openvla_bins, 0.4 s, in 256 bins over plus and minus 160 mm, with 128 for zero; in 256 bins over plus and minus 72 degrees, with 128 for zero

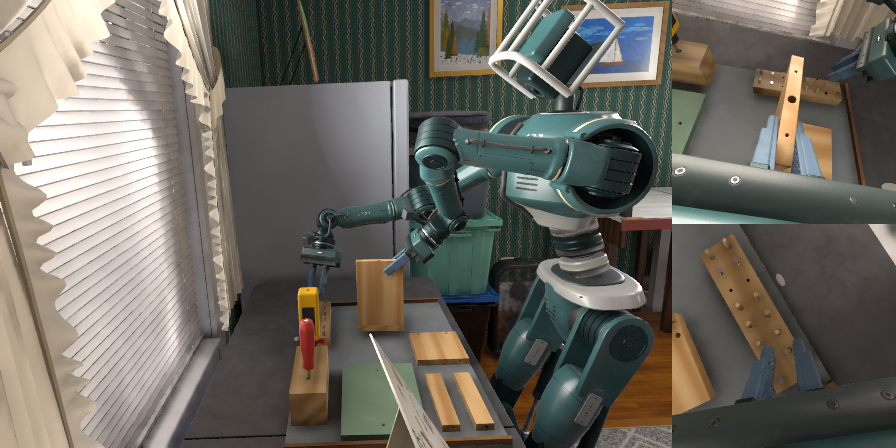R -58 190 1410, -15 97 -18, -95 -9 30, 22. L 137 116 1254, -73 64 22, 9 -23 97, 15. Base. Camera 1351, -4 -97 -23

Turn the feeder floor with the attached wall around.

124 137 130 126 145 128 50 128 128 128 128 128 128 0 128 128 128
